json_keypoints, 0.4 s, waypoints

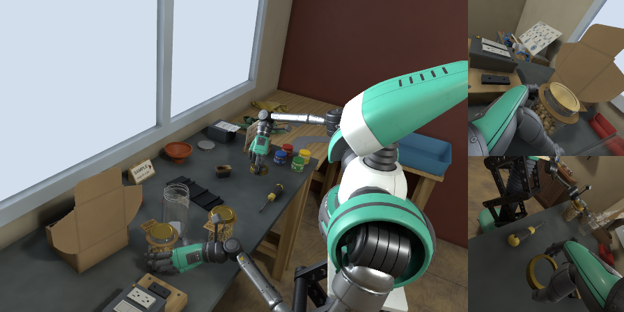R 346 -543 65, 0 0 -100, 0 100 0, 73, tips 15 3 125, 24 90 126, 7 91 125, -10 43 56, -22 42 51. L 543 35 59, 80 -46 -38, -50 -87 1, 96, tips 15 18 120, 21 -111 121, 4 -112 122, -13 -113 118, -27 -106 101. Base. Camera 232 819 862, 15 -86 -49, -97 -23 11
{"right": {"points": [346.6, -543.3, 184.5, 346.1, -589.7, 64.5, 346.3, -497.0, 64.5], "thumb": [14.5, 3.0, 124.8], "index": [23.6, 90.4, 125.9], "middle": [6.7, 90.8, 125.4], "ring": [-10.0, 43.1, 55.8], "little": [-22.0, 41.7, 50.7]}, "left": {"points": [447.0, 90.9, 104.6, 514.5, -15.0, 60.0, 572.1, 85.6, 58.9], "thumb": [14.9, 18.1, 119.8], "index": [21.0, -111.3, 120.6], "middle": [3.9, -112.2, 121.8], "ring": [-12.5, -112.5, 118.2], "little": [-27.3, -106.4, 100.8]}, "base": [0.0, 0.0, 0.000]}

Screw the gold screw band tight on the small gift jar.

{"right": {"points": [360.1, -503.5, 195.8, 360.4, -542.5, 75.8, 358.8, -464.5, 75.8], "thumb": [14.8, 20.0, 124.8], "index": [23.4, 82.4, 125.6], "middle": [6.6, 82.5, 124.4], "ring": [-10.1, 43.4, 55.7], "little": [-21.5, 41.8, 51.0]}, "left": {"points": [447.0, 91.0, 104.6, 516.8, -10.8, 59.8, 569.7, 81.5, 58.8], "thumb": [14.9, 3.1, 124.0], "index": [21.0, -95.8, 125.0], "middle": [4.0, -97.1, 125.2], "ring": [-12.5, -97.6, 121.5], "little": [-27.9, -91.8, 108.2]}, "base": [0.0, 0.1, 0.000]}
